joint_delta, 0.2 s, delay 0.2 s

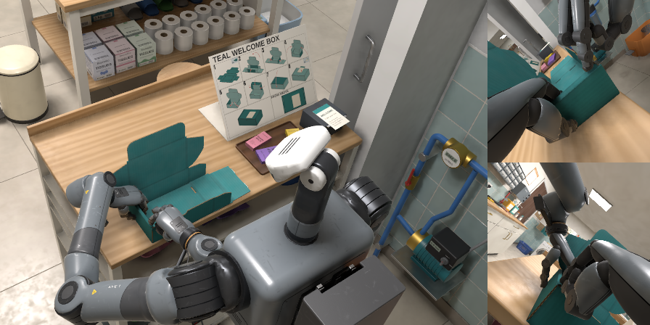R joints 7 12 -64 98 -68 -58 80, 475 95 86, 69 6 -72, 70 17 69, 0, tips 25 43 81, 24 50 124, 6 44 75, -13 40 67. L joints 37 44 -40 87 97 -65 -66, 565 113 30, 3 -17 -99, 4 99 -17, 6, tips 18 -40 122, 25 -62 125, 6 -62 125, -14 -62 121. Torso joints 745. Base. Camera -357 536 1357, 51 -45 -73, -57 -81 10

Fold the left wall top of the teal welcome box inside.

R502500499471492508525500t499501500i499495499m500500501r500500500 L503495499491501498496494t501497499i500505498m500501500r500502499
